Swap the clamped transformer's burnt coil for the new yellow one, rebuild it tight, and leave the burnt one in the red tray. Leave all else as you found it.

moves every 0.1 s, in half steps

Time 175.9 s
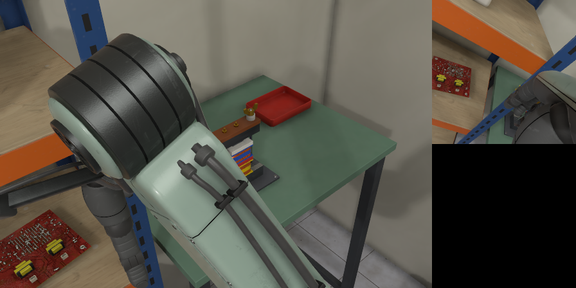C538 R467592333500600500464500593115t519487648i527625649m505626650r484626645e535599285

hold
Rm500498500
Ri497500500m500477498r500488501
Ri495500500m501448482r500451492
Ri493500499m502436455r502430465
Rm502454450r503441438
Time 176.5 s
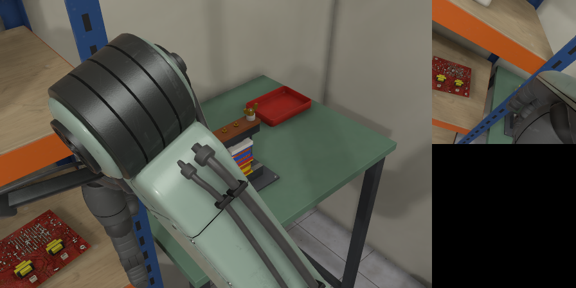C538 R467592333500600500464500593086t519487648i521622649m506562618r484562623e535599285

Rm502481465r504473445
hold
Rm500498492r500500491
Ri500501500m500499494
R513502500502498499500t500503501i500497500
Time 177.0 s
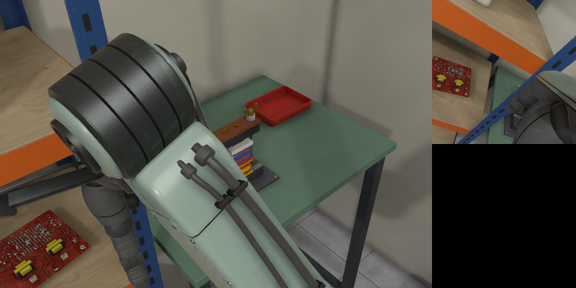C538 R467592333500600500464500593080t520487648i520621650m508552590r487548580e535599285

R532504502508496497500t500507501i500494500
R557508511512496493500t500510501i500491500
R577510520514494492500t500511500i500490500
R584512538512492493500t500510500i500490500
R581514560509490495500t500510500i500490498
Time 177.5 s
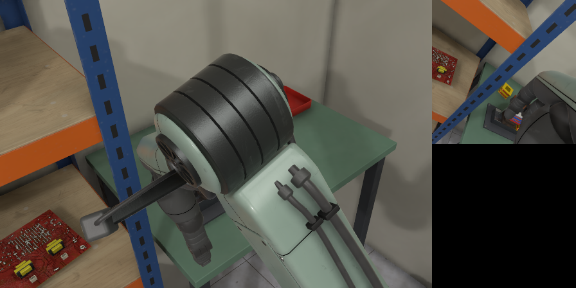C538 R486594340505599511458492590058t520502649i520606650m508552590r487548580e547604283

R571514579503490498500t500510500i500495500
R558512592497490500500t500505500i500497499
R550510598496490501500t500504500
R546508599496492501500i500498500
R544508600496492501500t500505500i500494499m500500499r500500499
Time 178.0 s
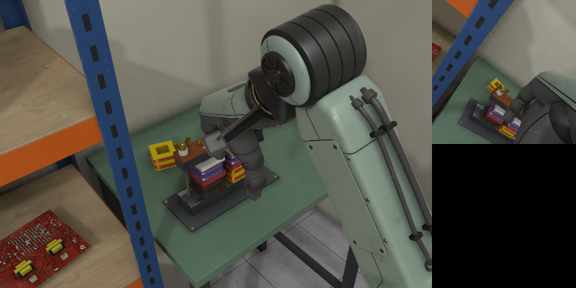C538 R501597365504600508449495586047t520510649i520600649m508552590r487548580e556605293

R544508600497492502500t500501500i499500500m500501500r499500500
R544508600497492502500t500501500i499500500r499500500
R544508600497492502500t498499499i500503500m500500501r500500501
R544508600497492502500
R543510599495492504500t499499499
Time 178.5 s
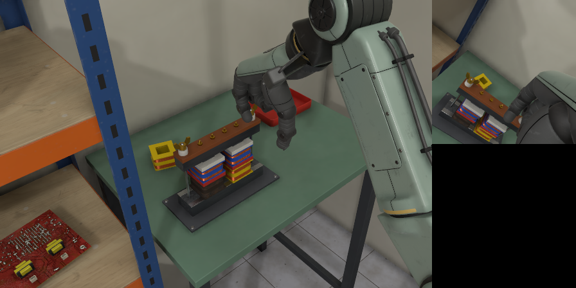C538 R513600393502600503442498582046t518512648i520600648m508552590r486548580e561600309

R542508597497494502500i500501500
R541508593497494502500
R534506578498494501500
R526504558498496501500t501500500
R513502533
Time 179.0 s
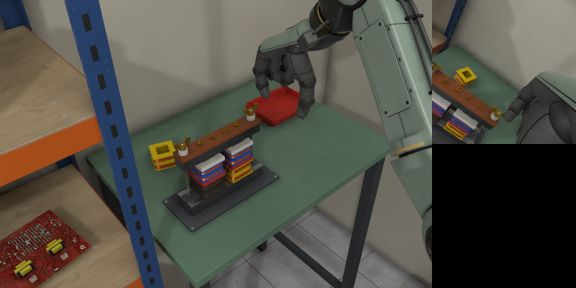C538 R523602414500600499438500578046t519511648i520601649m508552590r487548580e565592324

R503500513
R498500501
hold
R499500498500498500500
hold
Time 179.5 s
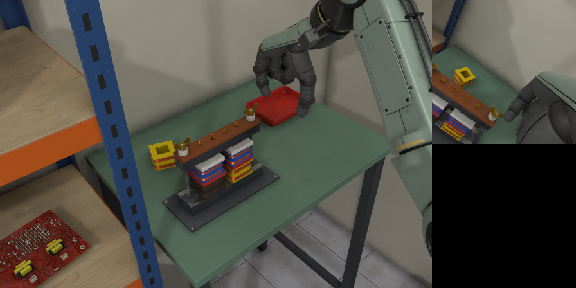C538 R523602415500600500437500578046t519511648i520601649m508552590r487548580e565592325

hold
R503500500 B500500501
R504500502500502500500 B500500503
R505500503 B500500506
R507500502 B500500508
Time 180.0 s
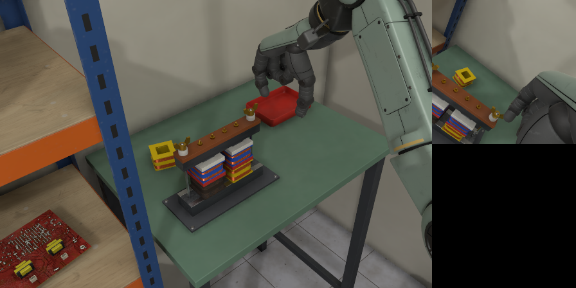C538 R522602414499600500437500578046t519511648i520601649m508552590r487548580e565591325

R511500504500502500500 B500500510
R515500506 B500500512
R522500509500504500500 B500500513
R527500510502506499500 B500500515
R530500510502506499500 B500500516
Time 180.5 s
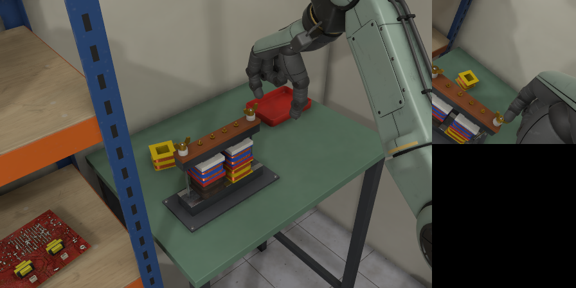C538 R519602413500600500436500577046t519511648i520601649m508552590r487548580e563592324

R531500512500506500500 B500500518
R537500515500506500500 B500500519
R540500517500506500500 B500500521
R542500518500506500500 B500500521
R545498519500508500500 B500500522
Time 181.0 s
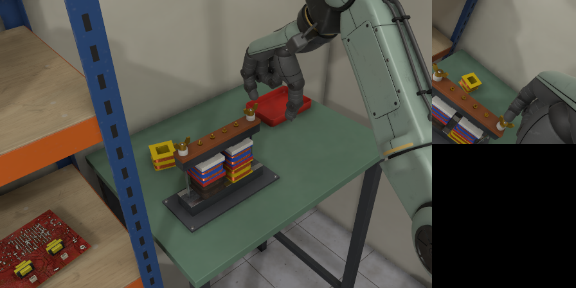C538 R517602412499600500435499576046t519511648i520601649m508552590r487548580e562592324

R547498521500508500500 B500500523
R549500520499508498500 B500500523
R550500520499510498500 B500500523
R552500520500510500500 B500500523
R554500522500510500500 B500500524
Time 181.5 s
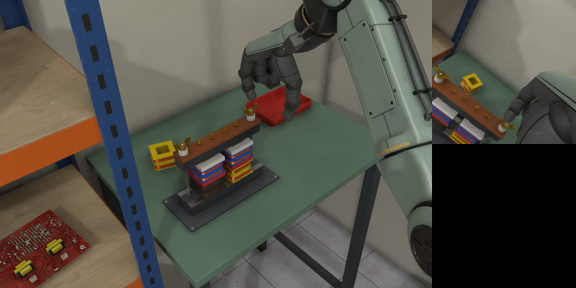C538 R516602412500600500435500576046t519511648i520601649m508552590r487548580e560591323

R553500521500508500500 B500500523
R552500522502508499500 B500500522
R552500523502510499500 B500500522
R550500520500510500500 B500500521
R549500519500508500500 B500500520
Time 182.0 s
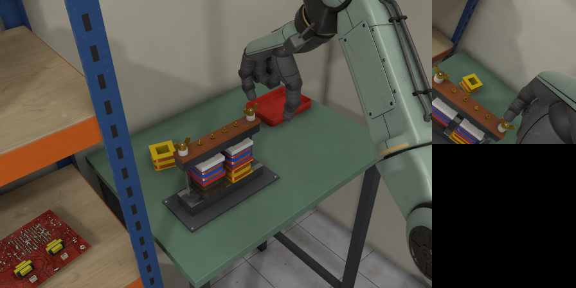C538 R516602412499600500435499576046t519511648i520601649m508552590r487548580e560591323

R548500520499508498500 B500500518
R545500520499508498500 B500500517
R542500517500508500500 B500500516
R537500515500506500500 B500500514
R534500514500506500500 B500500512
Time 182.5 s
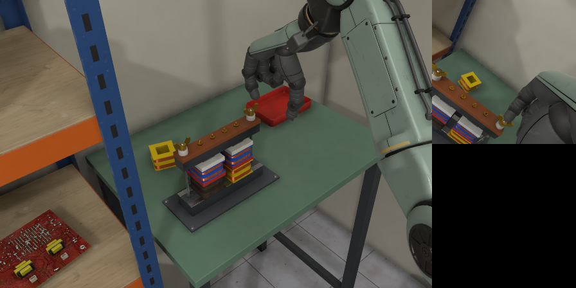C538 R518602413500600500435500576046t519511648i520601649m508552590r487548580e560591323

R531500513500506500500 B500500510
R529500512 B500500509
R524500510502504499500 B500500507
R521500507 B500500504
R516500506500504500500 B500500502
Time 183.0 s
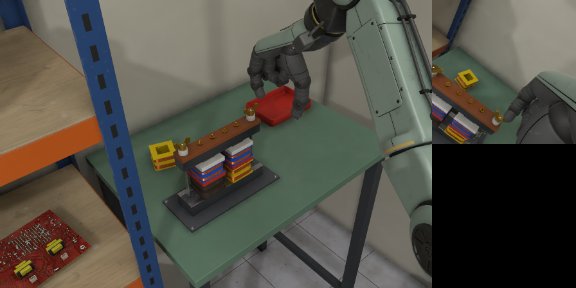C538 R520602414500600500436499577046t519511648i520601649m508552590r487548580e561591323

R514500506
R511500503 B501500499
R508500498 B503500497
R506500492 B504500495
R504500491 B505500494
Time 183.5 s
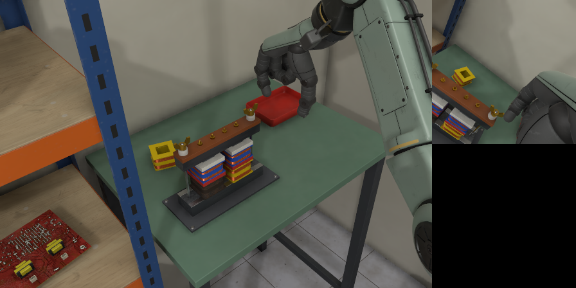C538 R523602415499600500438499578046t519511648i520601649m508552590r487548580e561591323

R501500487 B507500493
R499498484500498500500 B508500492
R497500482 B509500491
R496500478499496498500 B510500490
R494500475 B511500490
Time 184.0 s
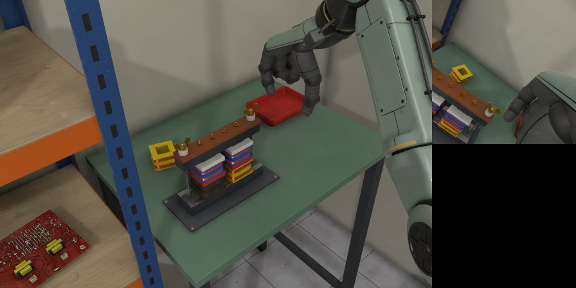C538 R525602415500600500439500579046t519511648i520601649m508552590r487548580e561593325

R493500473500496500500 B512500489
R493500473500496500500 B513500487
R494500470498496501500 B514500486
R493502468498494501500 B515500486
R490500467500494500500 B515500485
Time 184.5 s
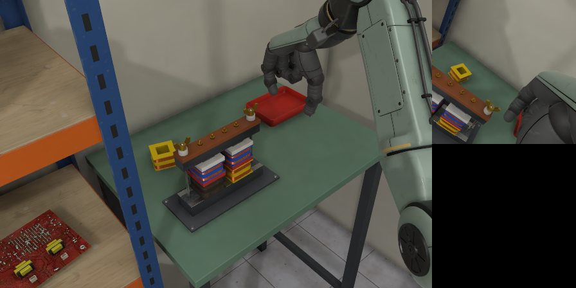C538 R526602416500600501439499579046t519511648i520601649m508552590r487548580e559596327

R489500464500494500500 B515500485
R487500462498494501500 B516500484
R488500464498494501500 B516500484
R487500464500494500500 B516500484
R486500462500494500500 B517500484
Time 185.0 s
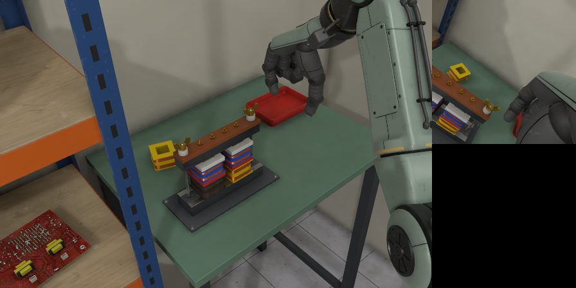C538 R527602415500600501439499580046t519511648i520601649m508552590r487548580e557600329

R487500460498494501500 B517500484
R487500462497494499500 B516500484
R487502464499494498500 B516500484
R485500465500494500500 B516500485
R485500465498494501500 B515500485
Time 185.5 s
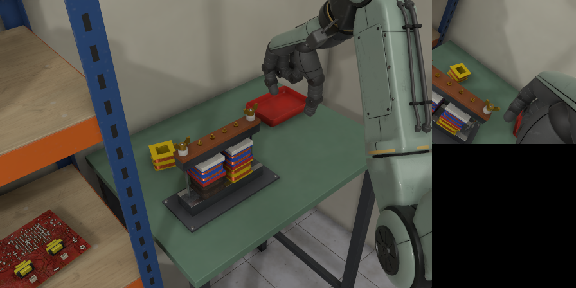C538 R526602415500600501440500580046t519511648i520601649m508552590r487548580e555603331

R486500464498494501500 B514500486
R487500466500494500500 B514500487
R485500469500494500500 B513500487
R486500471500494500500 B512500488
R488500475498494501500 B511500489
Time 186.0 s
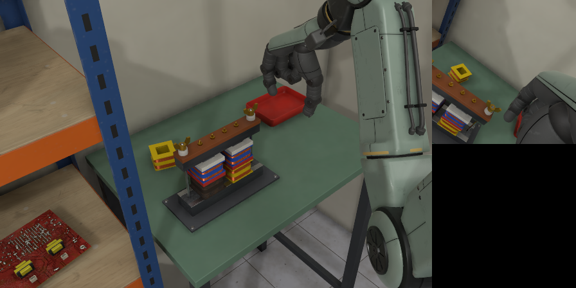C538 R526602415500600501439499579046t519511648i520601649m508552590r487548580e553605333

R488500475498494501500 B510500490
R488500477 B509500491
R489498481500496500500 B508500493
R488500484 B507500494
R490500485500496500500 B506500495
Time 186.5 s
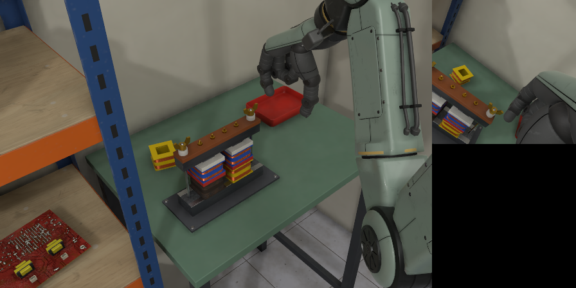C538 R524602415500600500439499579046t519511648i520601649m508552590r487548580e552606334

R493500488 B504500496
R494500494 B502500498
R495500496500498500500
R495498496
R493500497
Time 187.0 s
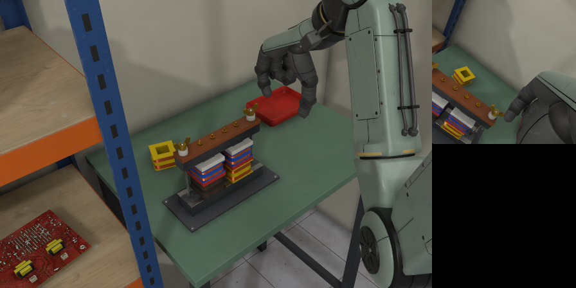C538 R523602414500600501438499578046t519511648i520601649m508552590r487548580e551606334

R497500499
hold
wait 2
E490500
E465500
E432500
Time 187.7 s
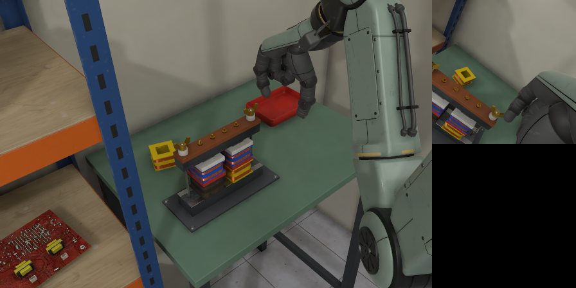C538 R523602414500600501438499578046t519511648i520601649m508552590r487548580e551606334

E404500
E393500
E403500
E431500
hold
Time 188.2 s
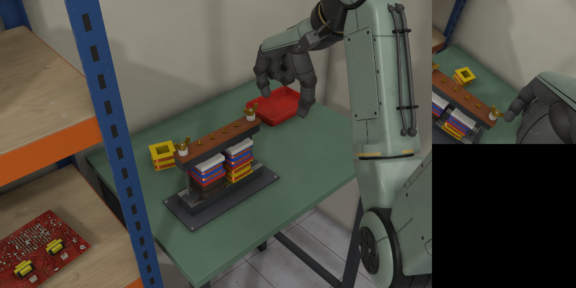C538 R523602414500600501438499578046t519511648i520601649m508552590r487548580e551606334

hold
hold
hold
hold
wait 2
R495494502
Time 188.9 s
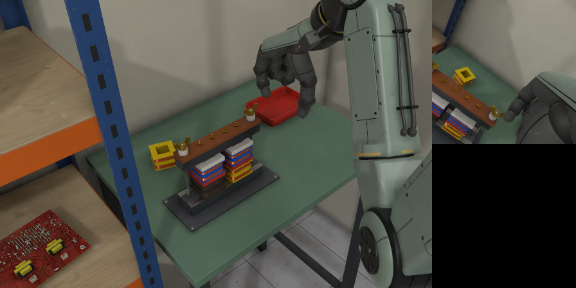C538 R523601414500600501438499578046t519511648i520601649m508552590r487548580e551606334

R491494507
R487516510500502500500
R485542509498502499500
R489548506
R494544504
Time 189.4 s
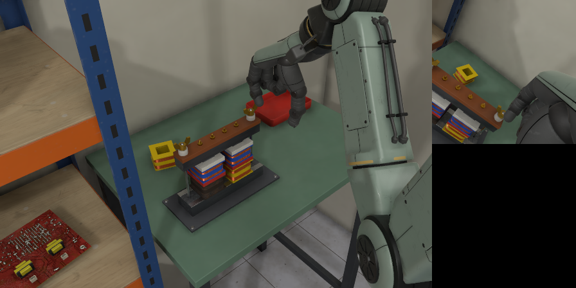C538 R519609416500600499438501579046t519511648i520601649m508552590r487548580e550607332

R500540500
R502532501
R506518511
R510506524
R505500528
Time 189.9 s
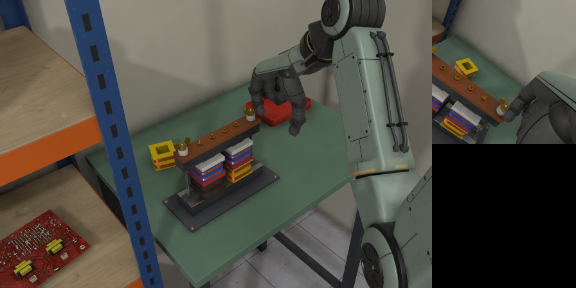C538 R521615420500600500438500579046t519511648i520601649m508552590r487548580e551608329

R500500526
R493498521
R488498519
R480500517i499504500
R473500512i499505500
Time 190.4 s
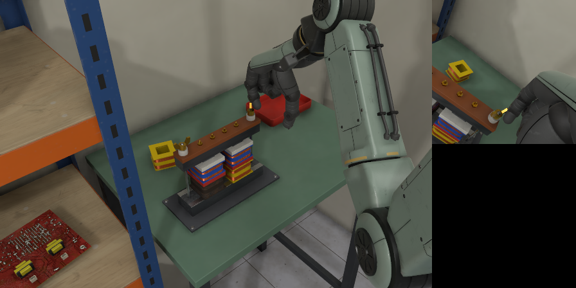C538 R518615425500600500438500579045t519511648i519598649m508552590r487548580e550606334

R469500502
R469500491i500505500
R473500476
R481500464
R496500459i502500500
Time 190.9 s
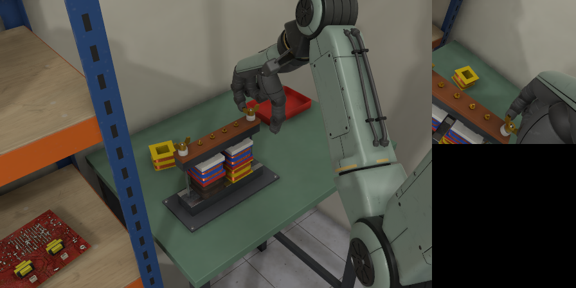C538 R512615420500600500439500579049t519511648i518606648m508552590r487548580e548607332

R514500462i502497500
R532500477i502495500
R540500493t499500500i501493500
R538498514t500500499i500493500
R529500530t501500500i499493500
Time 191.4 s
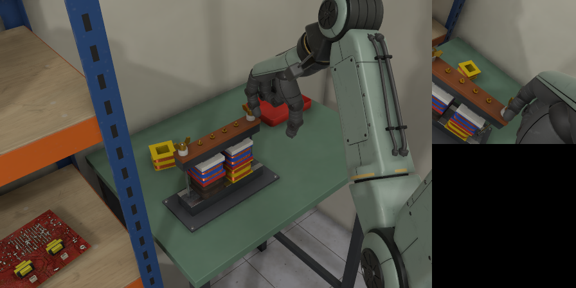C538 R520615418500600500438500578046t519511647i521600648m508552590r487548580e551608328

R510500539t501500500
R496500540
R494500525t498501500i498502500
R496500509t499500500i499505500
Ri499506500
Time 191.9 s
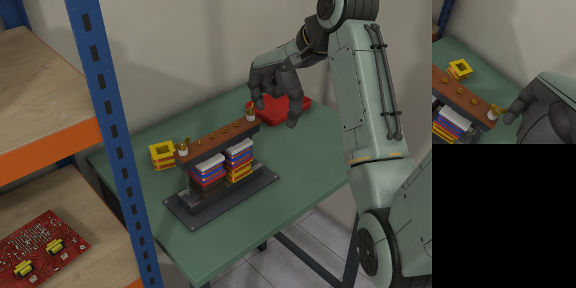C538 R520614424500600500438500579044t519511647i519596648m508552590r487548580e550607334

Rt501500500i499507500
hold
R492500503i500506500
R475500507
R463500506
